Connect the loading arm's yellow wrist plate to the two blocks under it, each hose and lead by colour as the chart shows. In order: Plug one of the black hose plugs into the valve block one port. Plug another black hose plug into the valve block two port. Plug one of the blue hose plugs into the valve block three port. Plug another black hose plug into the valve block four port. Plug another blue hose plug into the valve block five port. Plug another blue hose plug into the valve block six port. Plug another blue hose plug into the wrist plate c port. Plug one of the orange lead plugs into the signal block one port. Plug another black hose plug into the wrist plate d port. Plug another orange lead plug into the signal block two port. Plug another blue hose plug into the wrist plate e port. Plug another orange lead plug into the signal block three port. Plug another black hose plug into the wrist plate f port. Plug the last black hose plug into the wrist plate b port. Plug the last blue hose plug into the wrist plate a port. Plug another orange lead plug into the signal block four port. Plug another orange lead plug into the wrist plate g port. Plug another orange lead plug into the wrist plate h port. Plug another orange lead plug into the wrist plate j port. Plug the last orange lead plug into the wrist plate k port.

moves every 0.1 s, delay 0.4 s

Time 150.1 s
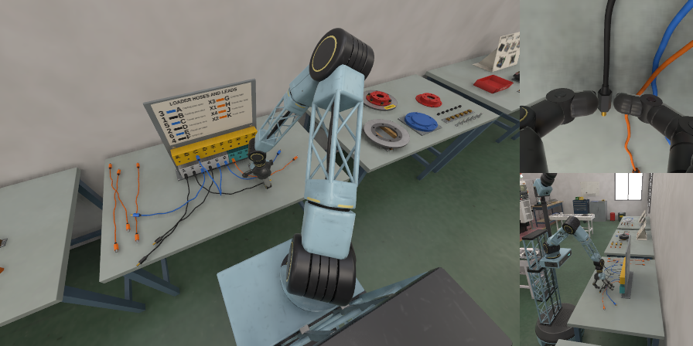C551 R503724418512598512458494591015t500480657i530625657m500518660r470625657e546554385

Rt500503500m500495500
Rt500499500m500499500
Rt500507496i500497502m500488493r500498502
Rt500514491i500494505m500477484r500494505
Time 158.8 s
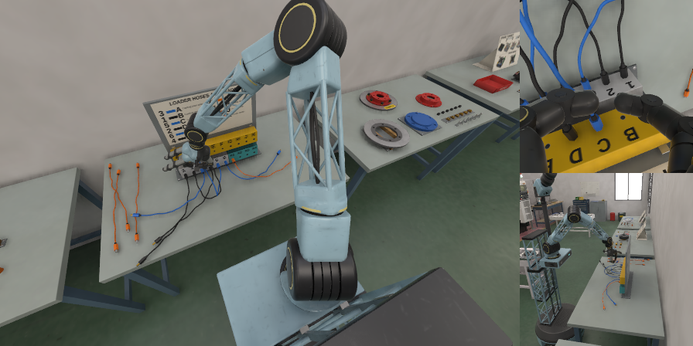C551 R418680406471594516404472491015t500480658i530624657m500518660r470624657e518535369

R478500481500519498500
R477500480499520498500
R475500479499522498500e465502482
R473501478499524498500e463505484
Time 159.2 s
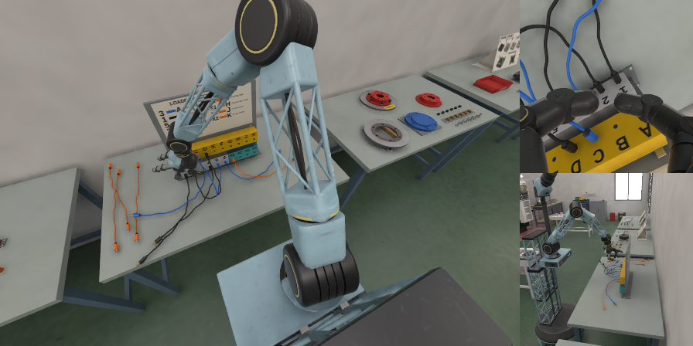C551 R409680398477595522405474515015t500480658i530624657m500518660r470624657e500530358

R470501477499527498500e461508484
R468501474499530498500
R467501473498531498500
R467501473498532498500
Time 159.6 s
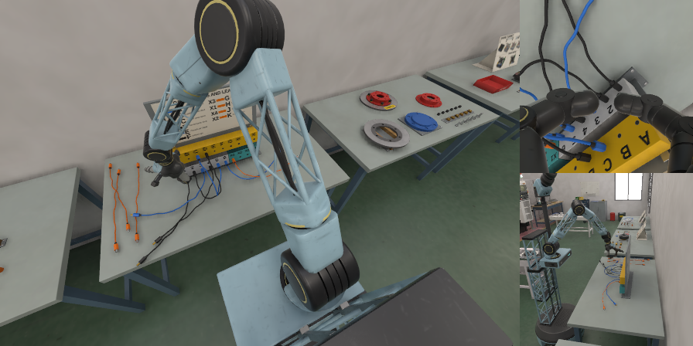C551 R399681390488596526414476545015t500480658i530624657m500518660r470624657e484531350

R467502474498532498500
R467501473497532499500
R467501473497532499500e468521493
R468501474497532500500e469522493
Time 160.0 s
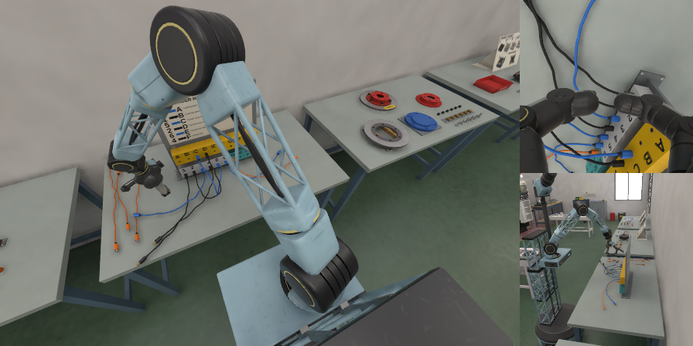C551 R388681381501596526438480575015t500480658i530624657m500518660r470624657e472534346

R467503473497532500500e470523492
R467505472497532500500e471524491
R467507472497532501500e471525491
R466511473498532501500e473526491
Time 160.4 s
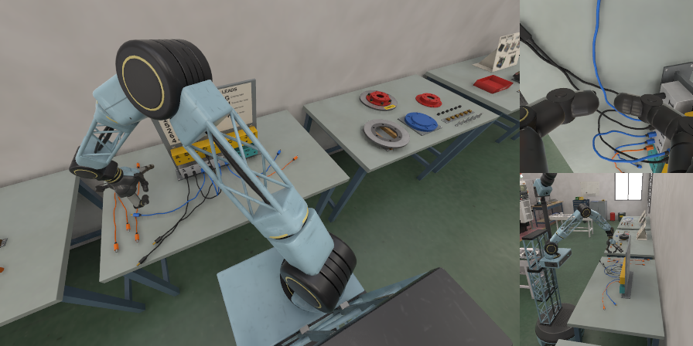C551 R372682368514597518485484598015t500480658i530624657m500518660r470624657e453545340

R466514473498532501500
R466520471497532502500
R466524471497532503500
R466530471498531503500
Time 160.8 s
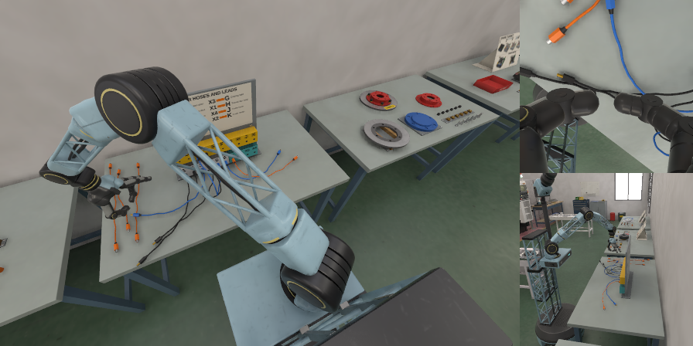C551 R360684358519598508527487596015t500480658i530624657m500518660r470624657e444552337

R466534472498530503500
R470534475499525503500
R476529480499518502500
R486517488500509502500
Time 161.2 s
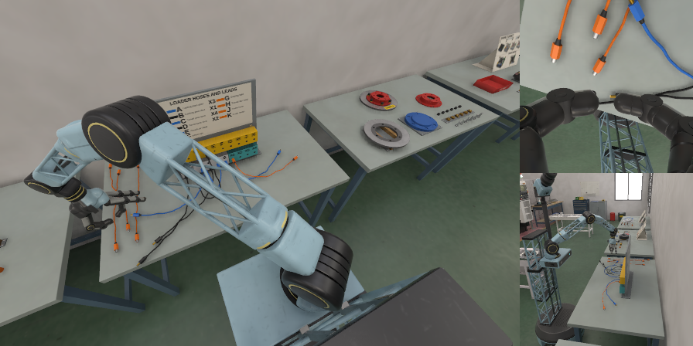C551 R345693345518598495568491573015t500480658i530624657m500518660r470624657e433565333

hold
R501499500500500501500
hold
R500502500
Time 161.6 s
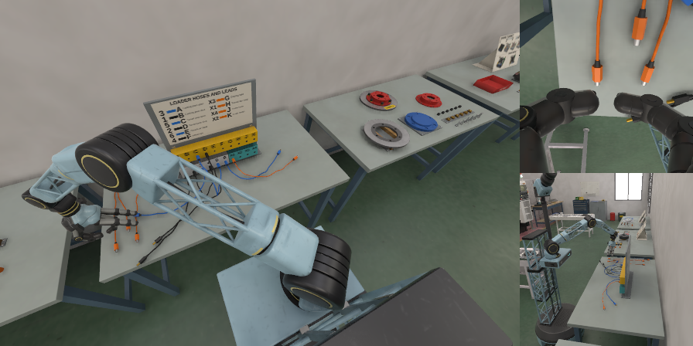C551 R334706335514598489588493547015t500480658i530624657m500518660r470624657e423578328

R500518499499498501500e497511506
R501537498499496501500e493523507
R501544499e490528505
R500539499500499500500e491526502
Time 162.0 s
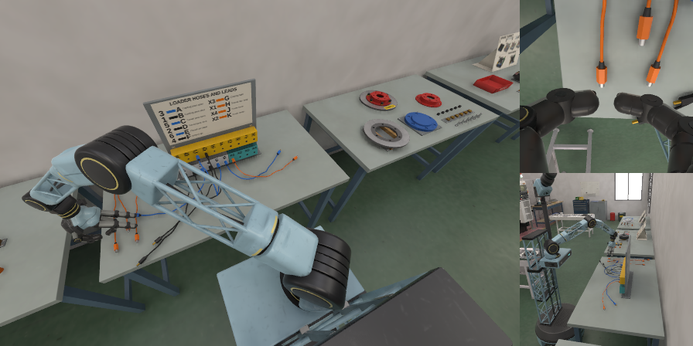C551 R333706335513599489588494546015t500480658i530624657m500518660r470624657e423579327

R500527501
R501520501t500501500m500499500
R500511501t500505500m500495500
R501506499
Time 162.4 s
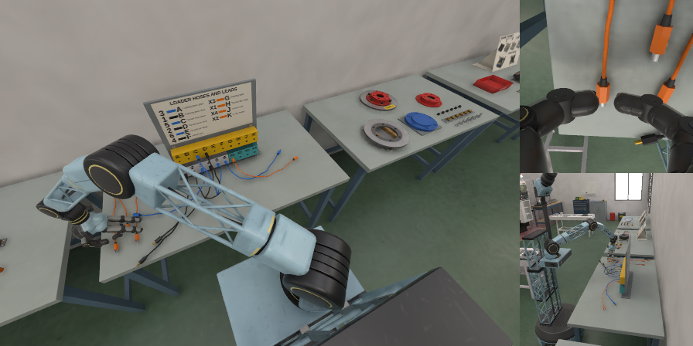C551 R333722335513598488587494550015t500480658i530624657m500518660r470624657e420589330

R500501499m500495500
R500500499t500504500m500495500
Rm500498500
Rt500504497i500498502m500491495r500498502
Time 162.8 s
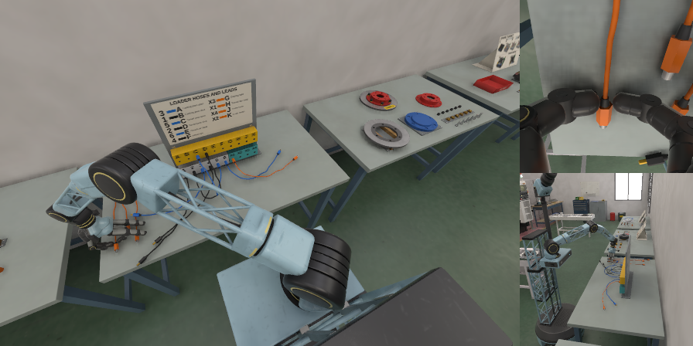C551 R333728335513598488587494550008t500483658i530624657m500515660r470624657e418593330

Rt500510493i500495505m500482488r500495504
R500498500t500516488i500493506m500473480r500493506
R500495500t500518488i500492507m500473482r500492506
R500485500t500516490i500492506m500475484r500492506
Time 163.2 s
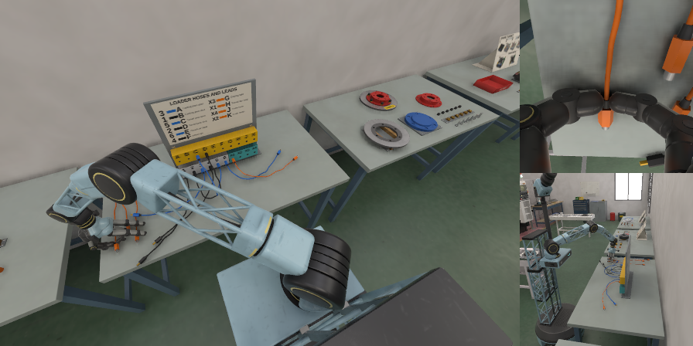C551 R333728334513599489587494550004t500485658i530624657m500513661r470624657e418593330

R501474500500499500500t500513493i500492506m500480488r500492506
R501457501500497499500t500510495i500490507m500484491r500492505
R501444501499495498500t500507496i500496502m500488493r500492505
R500435502498493496500t500505498i500501499m500491496r500492505e511474500
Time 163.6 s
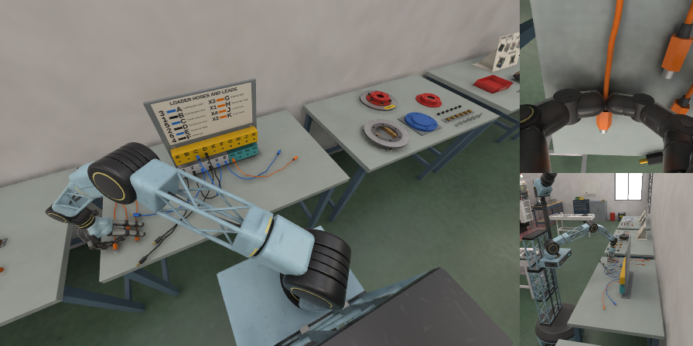C551 R333726334513599489587494550000t500487657i530616665m500509659r470616664e419592329

R501432502497492496500t500503499i500507495m500495498r500495503e510477501
R501431503497492495500i500512492r500502499e509480500
R501430503497492495500i500513491m500494497r500507496e508483498
R501430503498492496500t500504498i500511492r500508495e507483496
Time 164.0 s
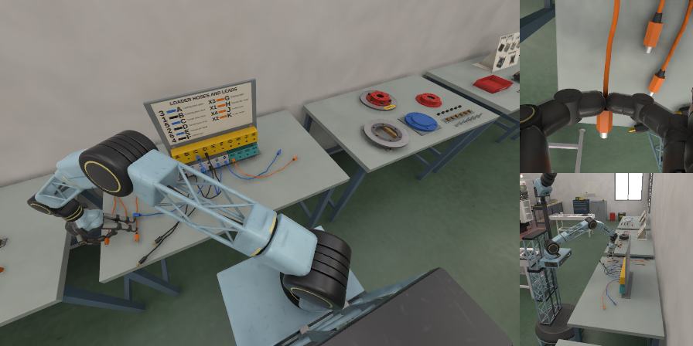C551 R333704335516598489583493555000t500487657i530603673m500509660r470606670e423580329

R501431503498491497500t500505498m500493496r500506496e507484495
R501430502499490497500t500505497i500504497m500492495e506486494
R501431502499490497500t500506497m500491495
R501431502499490498500
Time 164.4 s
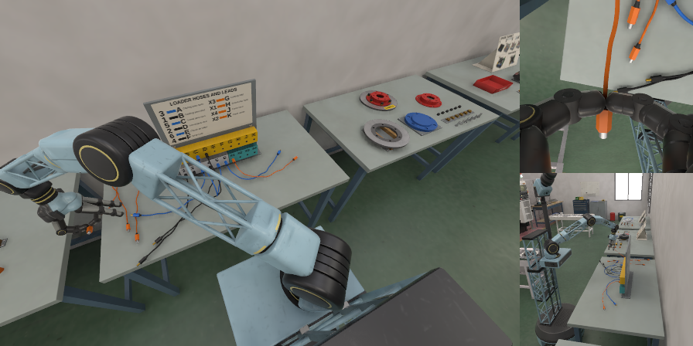C551 R334679336521597487577491564000t500486658i530613666m500509660r470609669e426573328

R501431502499490498500m500490494
R502430503500490498500t500507496m500489494r500500501
R504432503500489498500i500499501m500488493r500499501
R513435504500489499500
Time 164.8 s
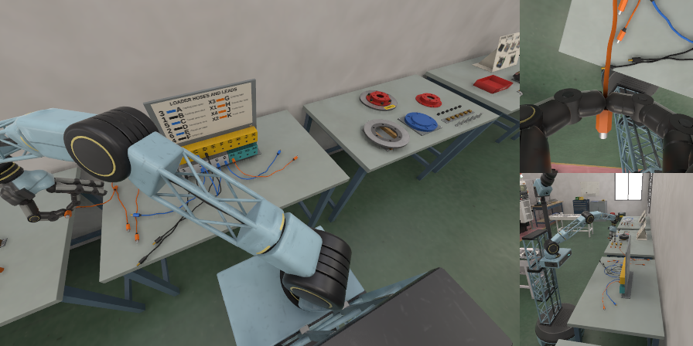C551 R334650337525596489567490574000t500487658i530618663m500509660r470613666e429566326

R524439507500489499500t500508495m500487492
R535453510501490499500t500509495i500499501m500486492r500499501e531462507
R541470511501491499500e540456511
R544482512501491499500t500510494i500498501m500484490r500497502e545455508
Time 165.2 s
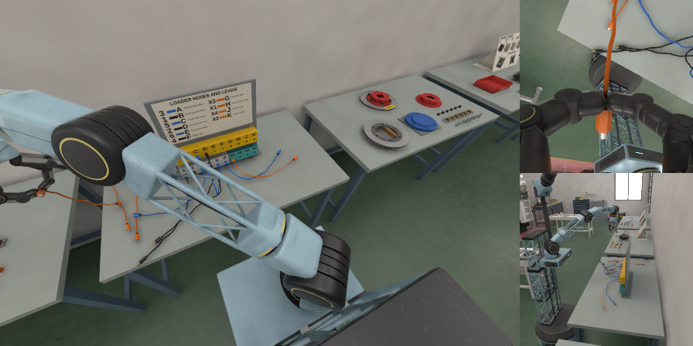C551 R335622338528596493555490583000t500487658i530618663m500509660r470613667e429563321

R548488511501491500500i500498501r500498501e548455503
R552493511502491500500t500511493m500483489e551457501
R556495514502491500500i500495503m500482489r500498501
R558495515502490500500t500512493i500494504m500481488
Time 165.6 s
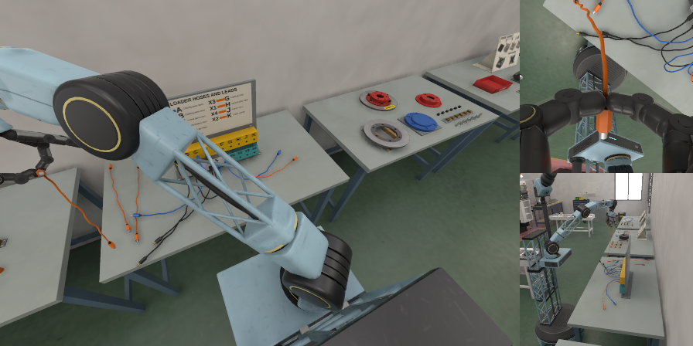C551 R350605342529596498543489590000t500487658i530617664m500509660r470612667e441548323

R561495514503489499500i500493504r500498501
R564496514503488499500t500513492i500495503m500480487r500498501
R565496516503488499500
R566496518504488499500t500514491i500497502m500478485r500498501
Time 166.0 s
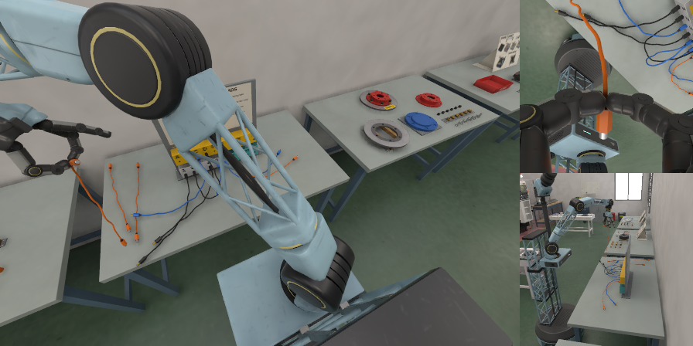C551 R372602347528596505530487595000t500487658i530613666m500509660r470609669e463529323

R561496517504489498500
R552497514504490498500i500497502m500477484r500498501
R535498510503493498500
R517499505t500515490i500498501m500476483r500498502
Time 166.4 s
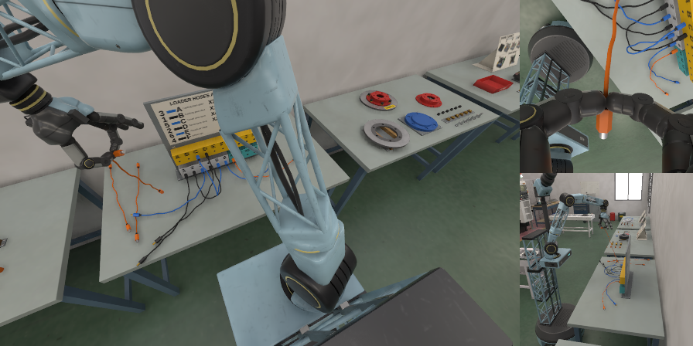C551 R402601355527595515510482598000t500488658i530607670m500509661r470606670e492511313

hold
Rt500516489i500498501m500474482r500497502
Rt500514491i500495503m500478485r500496502
Rt500511493i500492504m500482489r500495502
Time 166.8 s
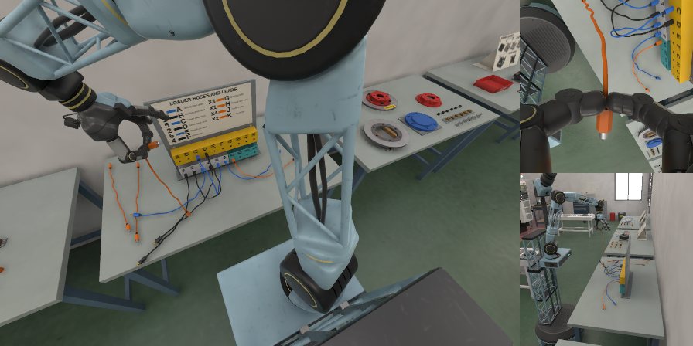C551 R418600359527594521500478598000t500488658i530604672m500509661r470605671e503506306

Rt500510494m500483490r500495502
R499500500r500495502
Rr500496502
hold
